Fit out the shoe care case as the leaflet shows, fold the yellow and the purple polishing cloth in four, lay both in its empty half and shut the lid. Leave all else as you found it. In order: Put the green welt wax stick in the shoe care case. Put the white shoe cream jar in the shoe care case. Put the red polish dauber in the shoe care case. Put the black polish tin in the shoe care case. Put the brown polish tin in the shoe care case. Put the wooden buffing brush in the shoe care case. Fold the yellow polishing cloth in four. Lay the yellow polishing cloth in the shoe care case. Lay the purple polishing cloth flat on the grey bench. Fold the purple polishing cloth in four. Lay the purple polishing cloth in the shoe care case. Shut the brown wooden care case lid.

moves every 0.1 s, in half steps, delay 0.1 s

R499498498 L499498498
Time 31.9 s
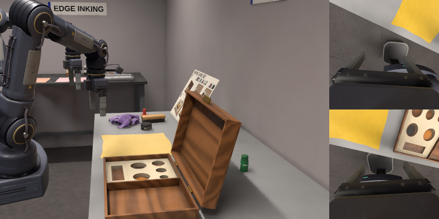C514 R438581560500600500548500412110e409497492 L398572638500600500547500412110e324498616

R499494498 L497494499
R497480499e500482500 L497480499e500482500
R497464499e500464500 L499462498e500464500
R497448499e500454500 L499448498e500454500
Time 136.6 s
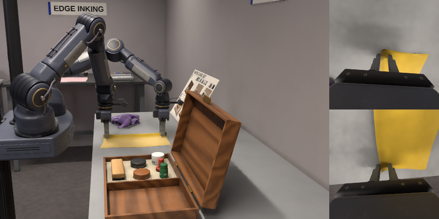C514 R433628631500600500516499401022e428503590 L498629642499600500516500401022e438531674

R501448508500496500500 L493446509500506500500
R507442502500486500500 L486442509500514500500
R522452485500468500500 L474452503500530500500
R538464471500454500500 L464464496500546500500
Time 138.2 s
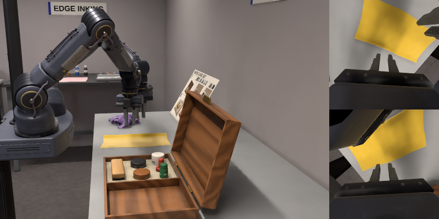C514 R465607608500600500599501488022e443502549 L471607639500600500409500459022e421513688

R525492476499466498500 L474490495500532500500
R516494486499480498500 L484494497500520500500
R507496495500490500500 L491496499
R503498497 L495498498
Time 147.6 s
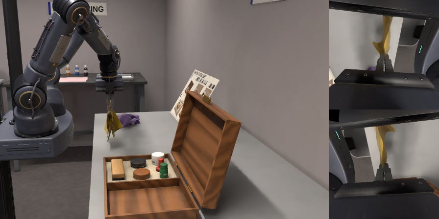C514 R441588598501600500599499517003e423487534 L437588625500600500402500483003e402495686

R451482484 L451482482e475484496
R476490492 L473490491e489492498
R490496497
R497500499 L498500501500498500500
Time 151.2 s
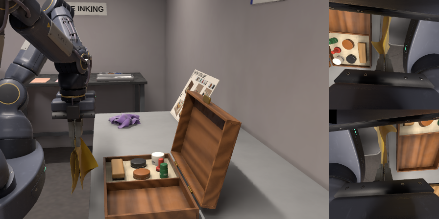C514 R440584471500600500598500518003e423484407 L435584498500600500402500482003e405491562

B496467500
B497475500
B498482500
B499491500
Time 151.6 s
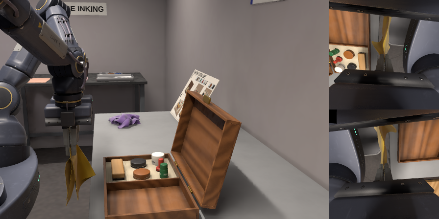C514 R441584457500600500598500518003e424484392 L435584483500600500402500482003e406491547

hold
hold
hold
hold
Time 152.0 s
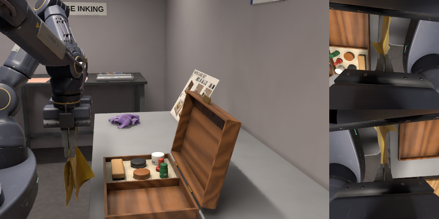C514 R441584454500600500598500518003e424484390 L436584481500600500402500482003e406491545

hold
hold
hold
hold
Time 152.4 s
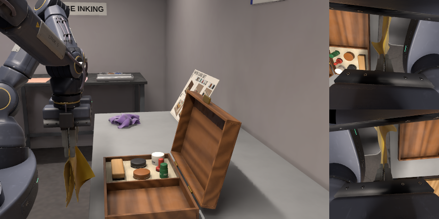C514 R441584454500600500598500518003e424484390 L436584481500600500402500482003e406491545

hold
R497516499 L497516499
R497538499 L499538498
R502564499 L503564497
R509578501 L511578496
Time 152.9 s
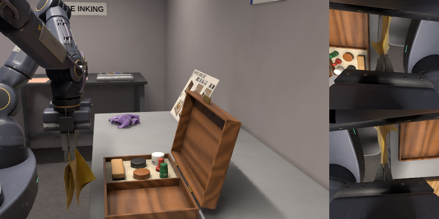C514 R440587454500600500598500518003e426484391 L435587481500600500402500482003e408492545

R534568504 L535568502
R562542511 L561542509499502498500
R580520515 L580518515
R587508515 L585506517e532534512
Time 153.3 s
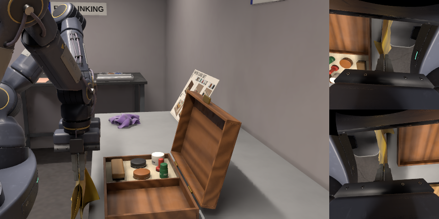C514 R448600455499600500598501518003e438490398 L443601482499600500402499482003e421499543

R589502516 L587502516e532536512
R587502516 L587504516
R585510515 L587510516
R582520514 L580520515
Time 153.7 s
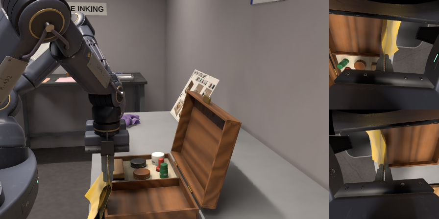C514 R466602459499600500598501518003e447496400 L461602485500600500402500483003e427506545

R578532514 L576532514
R569540513 L569540513
R559546510 L562546511
R553546510 L554546508
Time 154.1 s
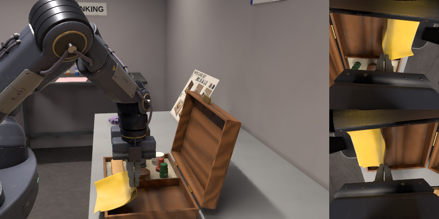C514 R482608462499600500598501518003e455504404 L477608488499600500402500482003e435514544

R548546510 L548546508e534550494
R544542509 L543542507
R539540507 L540540509
R536538506 L534538506
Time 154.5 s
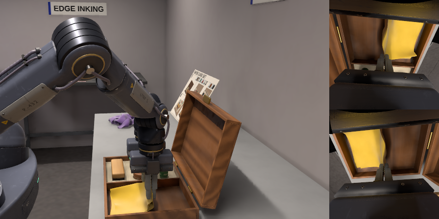C514 R493618464499600500598501518003e462514408 L488618490500600500402500483003e442524542

R532534505 L530532506
R526526505 L525526504
R512514504 L514514503
R503504501
